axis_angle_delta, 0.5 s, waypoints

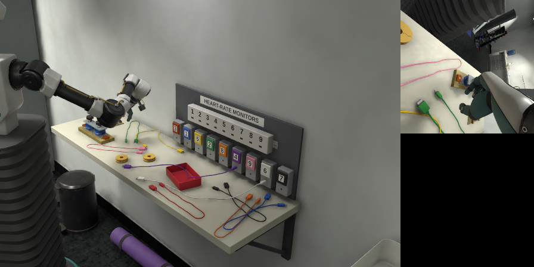R 435 -408 984, 45 9 -89, -33 94 -7, 13, tips 15 27 124, 15 66 126, 6 43 74, -10 41 66, -21 39 60. Base. Camera -1590 -972 1829, 91 8 -41, 9 -100 1

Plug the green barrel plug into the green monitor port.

position: -0.1 -0.4 -0.1; rotation: 0.88 -0.48 0.00 0.3; gripper: 1.2; thumb: 0.0 0.1 0.0; index: 0.0 0.0 0.0; middle: 0.0 0.0 0.0; ring: 0.0 0.0 -0.1; little: 0.0 0.0 0.0
base: 0.0 -0.1 0.0
